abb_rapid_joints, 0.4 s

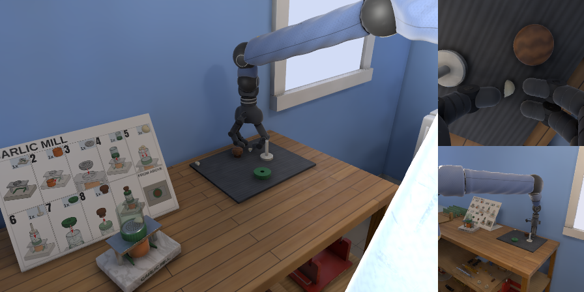R joints 91 20 -114 60 -71 12 98, 968 -199 27, -1 0 -100, 83 56 -1, 25, tips 0 -24 158, 15 23 160, -15 23 160. Torso joints 757. Base. Camera 22 327 583, 82 -34 -45, -41 -91 -5
MoveAbsJ [91.5,20.3,-113.7,60.3,-70.7,12.4,97.6], vmax, fine, tool0;
g_MoveTo 24.8;
Set_thumb [0.0,-24.0,158.3];
Set_index [15.2,23.3,159.8];
Set_middle [-15.2,23.3,160.0];
Set_torso [757.4];
Set_base [0.0,0.0,0.0];

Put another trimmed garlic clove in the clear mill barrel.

MoveAbsJ [90.2,20.1,-113.6,59.5,-69.8,11.8,97.5], vmax, fine, tool0;
g_MoveTo 24.5;
Set_thumb [0.0,-24.1,158.3];
Set_index [15.2,23.4,159.7];
Set_middle [-15.2,23.3,159.9];
